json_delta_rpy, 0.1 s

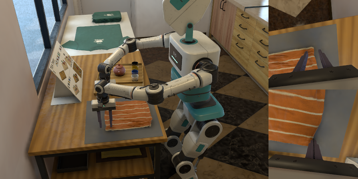R 555 -120 836, 1 0 -100, 99 -12 0, 2. L 592 119 854, 0 0 -100, 99 -12 0, 48. Base. Camera 663 1369 1872, -16 -83 -53, -98 21 -3

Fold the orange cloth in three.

{"right": {"grip": 0.02}}
